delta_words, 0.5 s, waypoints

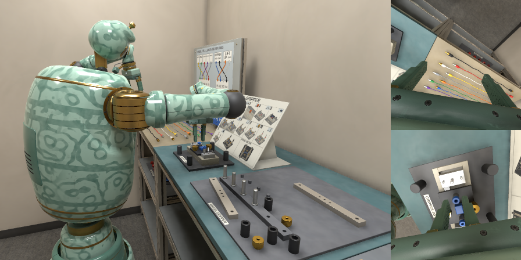R 18 300 1064, 0 100 0, 94 0 34, 25. L -305 114 1269, 16 98 13, -65 0 76, 110. Base. Camera 388, 0 24 97, 100 0 0

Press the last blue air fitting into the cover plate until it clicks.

R right 1 tipaway 0 close 25 L right 0 B500500500
